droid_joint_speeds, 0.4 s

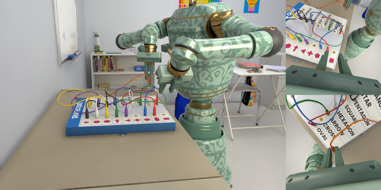R joints 84 5 -82 111 111 -119 91, 371 63 138, 8 10 -99, 77 -63 0, 10. L joints 59 75 -53 90 157 -102 -58, 442 362 153, -10 -69 -71, -99 14 0, 30. Torso joints 262. Base. Camera 859 1096 359, -39 -88 -26, -91 40 1

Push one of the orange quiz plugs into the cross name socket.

[-0.81, 0.18, 0.27, 0.21, -1.44, 0.68, -1.13, 1.00, 0.00, 0.00, 0.00, 0.00, 0.00, 0.00, 0.00, 0.73, 0.000, 0.000, 0.000, 0.000]
